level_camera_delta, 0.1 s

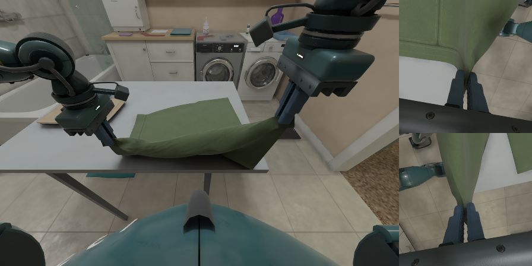R 168 162 212, 1 100 1, 0 -1 100, 7. L -250 275 250, 0 100 1, 0 1 -100, 7. Base. Head 0 45. Camera 1197, 0 71 71, 100 0 0

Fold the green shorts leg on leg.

R500500500500500500501 L500500500500500500501 B501500500 E500500
